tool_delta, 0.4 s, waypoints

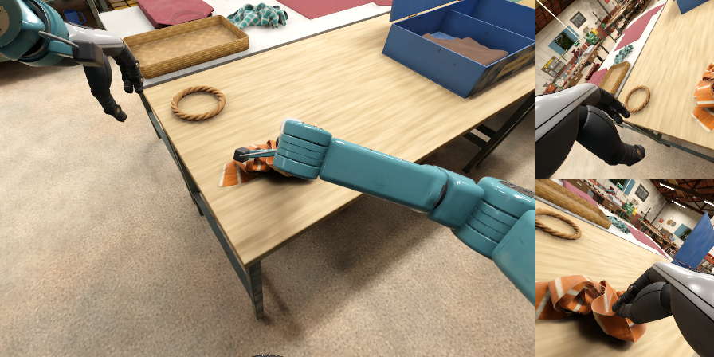R 35 426 398, -10 97 22, 21 -20 96, 0, tips 11 47 123, 21 45 124, 3 49 126. L -227 255 360, 0 100 8, -6 8 -99, 50, tips 15 -14 124, 21 -79 125, 4 -79 125. Base. Head 0 52. Camera 516, 0 79 61, 100 0 0

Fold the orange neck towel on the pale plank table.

R488533466504504482501t509536478i496476485m502484490 L500500500500500501501t500500500i500500500m500500500 B500500500
